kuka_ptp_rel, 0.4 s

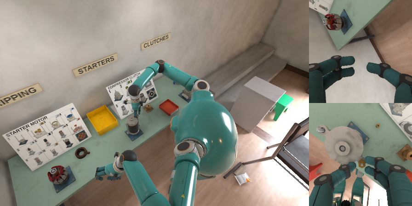R joints 113 45 -77 102 -79 89 -22, 445 -32 198, 0 0 -100, 23 -97 0, 16, tips 0 -17 146, 12 16 146, -12 16 146. L joints 77 120 -57 138 -109 65 -106, 425 432 242, 54 27 -79, -76 -25 -60, 20, tips 0 19 130, 12 -18 131, -12 -18 131. Torso joints 441. Base. Camera 100 606 1087, 22 -65 -73, -95 -32 0

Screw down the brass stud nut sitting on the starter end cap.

R: PTP_REL {A1 -1.70, A2 0.00, A3 2.41, A4 0.67, A5 -1.13, A6 1.77, A7 -46.64}
R: GRIP(16.3)
